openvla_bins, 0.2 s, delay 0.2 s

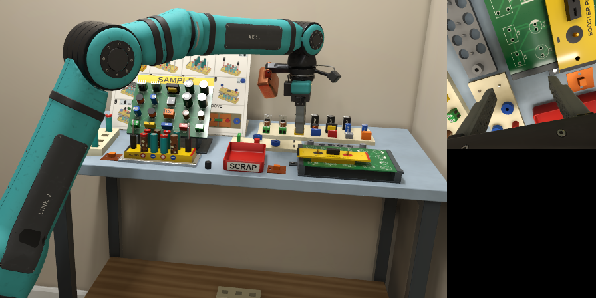R 204 -65 1384, 2 95 31, -19 31 -93, 74. Camera 1312, 3 -95 -32

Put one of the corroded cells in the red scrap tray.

94 125 115 127 134 126 69
